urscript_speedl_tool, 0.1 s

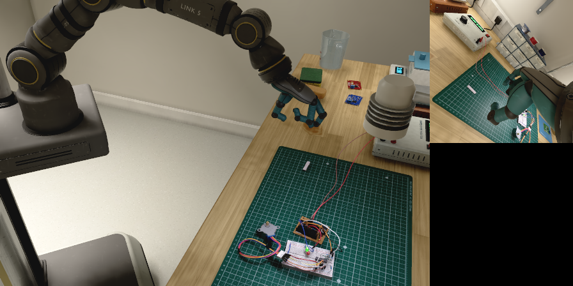R 167 432 677, -1 100 0, 91 1 -42, 29, tips 13 11 91, 13 68 91, 5 37 62. Camera 559, 0 58 82, 100 0 0

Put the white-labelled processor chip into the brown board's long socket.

speedl(in_tool([0.077, 0.049, 0.110, -0.01, -0.03, 0.02]), a=5)
rq_move(163)
set_thumb([0.000, 0.000, 0.000])
set_index([0.000, 0.000, 0.000])
set_middle([0.000, 0.000, 0.000])
